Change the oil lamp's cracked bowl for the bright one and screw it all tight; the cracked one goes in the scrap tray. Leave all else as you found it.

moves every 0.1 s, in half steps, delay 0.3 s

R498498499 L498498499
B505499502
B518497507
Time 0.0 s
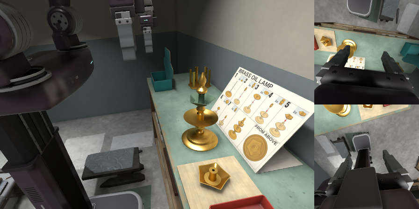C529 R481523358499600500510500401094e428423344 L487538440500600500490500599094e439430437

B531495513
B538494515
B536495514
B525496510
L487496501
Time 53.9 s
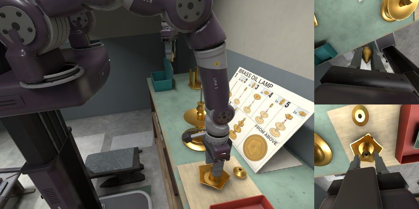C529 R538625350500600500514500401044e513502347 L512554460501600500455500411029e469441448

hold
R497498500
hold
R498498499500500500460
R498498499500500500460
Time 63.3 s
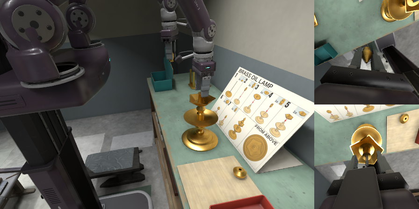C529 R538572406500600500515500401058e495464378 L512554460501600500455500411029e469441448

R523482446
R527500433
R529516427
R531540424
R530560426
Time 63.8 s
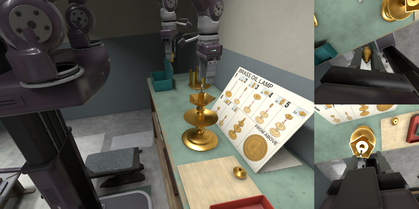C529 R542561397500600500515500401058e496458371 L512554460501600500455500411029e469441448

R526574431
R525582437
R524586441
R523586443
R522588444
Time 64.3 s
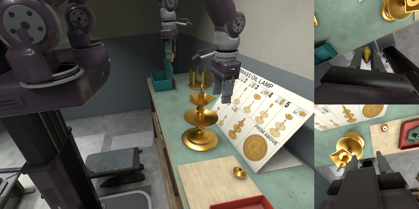C529 R550575378499600500514500401058e506470362 L512554460501600500455500411029e469441448

R523588446
R522588444
R522588444
R520588450
R517590458
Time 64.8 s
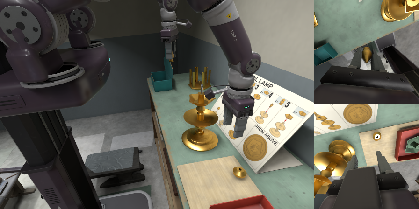C529 R557599363499600500514500401058e514492353 L512554460501600500455500411029e469441448

R510576475
R502558490
R500532497
R499510502
R499500502
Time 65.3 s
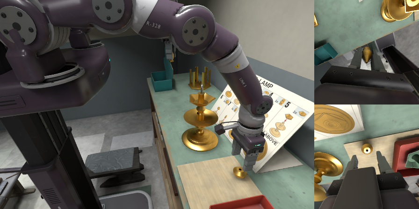C529 R562622352499600500514501401058e515515348 L512554459501600500455500411029e469441448

hold
hold
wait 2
R497498500
R496498502
hold
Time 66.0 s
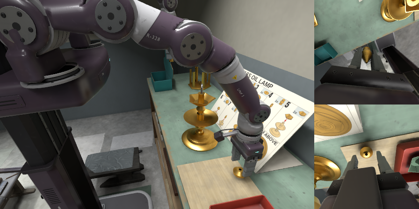C529 R562625352500600500514500401058e514517348 L512554460501600500455500411029e469441448

hold
R498500499
R497516500
R499532502
R500538500
R498536499
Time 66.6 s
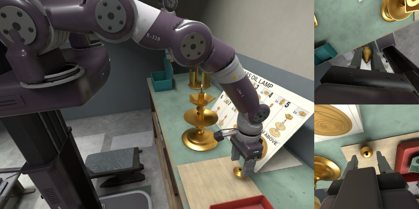C529 R562626353500600500514500401058e514519348 L512554460501600500455500411029e469441448

R497522500
R497506500
hold
hold
R498498499500500500460
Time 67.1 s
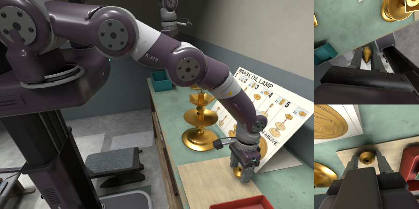C529 R562634353500600500514500401058e512529348 L512554459501600500455500411029e469441448

R498498499500500500460
R497498500500500500460
R497498500500500500490
R497486500500500500490
R498468499500500500490
R499440502
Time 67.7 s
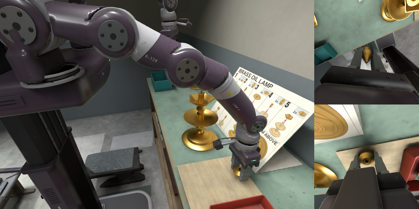C529 R562634353500600500514500401043e512529348 L512554460501600500455500411029e469441448

R494416505
R491400513500500500500
R486396524
R482400533
R479402541
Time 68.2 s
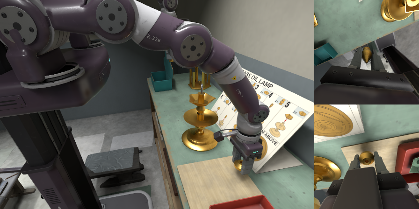C529 R562620354501600500515500401043e515508349 L512554459501600500455500411029e469441448

R476404544
R475408546
R478406546
R478406546
R475408546
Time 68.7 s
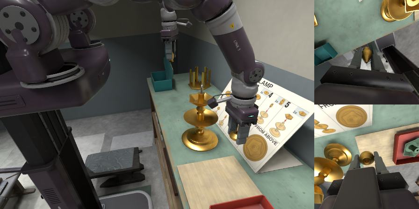C529 R557594364501600500514500401043e511482356 L512554460501600500455500411029e469441448

R476410549
R473416557
R467430568
R462450579
R459470586
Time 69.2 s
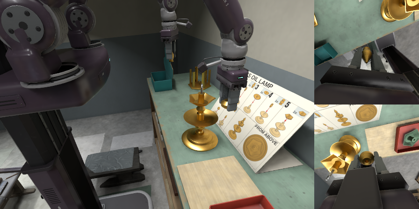C529 R551570377501600500514500401043e502463362 L512554460501600500455500411029e469441448

R458486585
R462496579
R472504558
R480514535
R490516515
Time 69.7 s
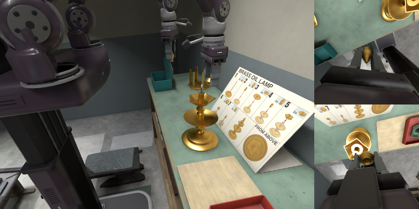C529 R541561398500600499514499401043e494459374 L512554460501600500455500411029e469441448

R497506505
hold
hold
hold
hold
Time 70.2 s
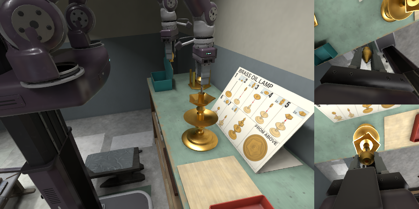C529 R538564406500600500514500401043e494461377 L512554460501600500455500411029e469441448

hold
R498498496
hold
R498498496
hold
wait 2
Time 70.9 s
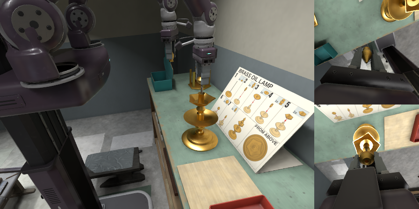C529 R538564405500600500514500401043e494461377 L512554460501600500455500411029e469441448

R497500498
R497502498
R498506499
R498508499
R497508498
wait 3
